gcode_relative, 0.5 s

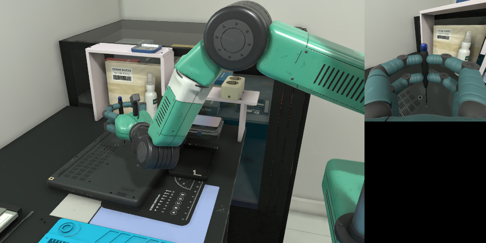R 288 697 921, 72 69 0, 69 -72 0, 5, tips 19 -11 130, 18 10 130, -18 10 130, -18 -11 130. Camera -444 314 1280, 87 24 -44, 27 -96 0

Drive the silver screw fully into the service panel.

G91 G1 X-4.6 Y1.9 Z0.4 A0.1 B0.1 C31.7 S0.0
